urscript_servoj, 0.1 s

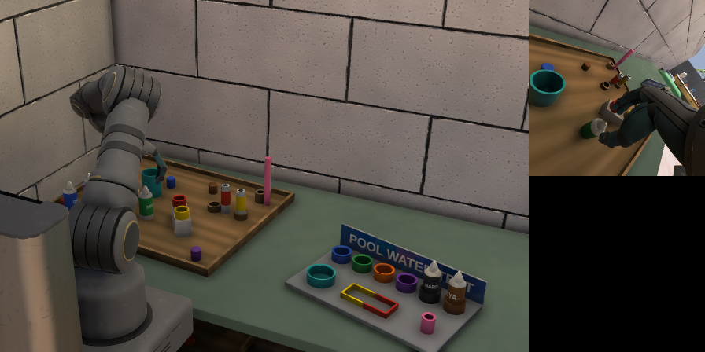R joints -11 46 41 81 -62 87 129, 492 204 971, 0 0 -100, 42 -91 0, 44, tips 12 11 105, 20 67 106, 5 68 105. Torso joints 578. Base. Camera -744 -634 1692, 82 36 -44, 41 -91 2
servoj([-0.1851, 0.7988, 0.7145, 1.4062, -1.0868, 1.5200, 2.2459])
rq_move(117)
set_thumb([0.012, 0.011, 0.105])
set_index([0.020, 0.067, 0.106])
set_middle([0.005, 0.068, 0.105])
set_torso([0.578])
set_base([0.000, 0.000, 0.0000])

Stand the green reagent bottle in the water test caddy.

servoj([-0.1873, 0.8110, 0.7078, 1.4113, -1.0932, 1.5075, 2.2567])
set_thumb([0.013, 0.011, 0.105])
set_middle([0.005, 0.067, 0.105])
set_base([0.000, 0.000, -0.0001])
